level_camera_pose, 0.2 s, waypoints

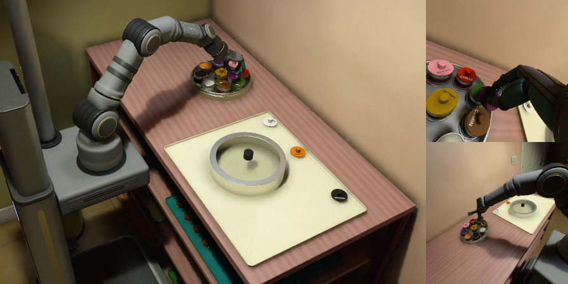R 127 1041 1523, 6 98 21, 100 -7 4, 9, tips 13 27 104, 19 48 105, 4 50 105. Base. Camera 1141, 3 67 74, 100 -5 0
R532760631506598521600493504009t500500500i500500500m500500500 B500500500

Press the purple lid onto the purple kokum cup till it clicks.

R526760646504598521599493512000t501510497i499492497m500496498
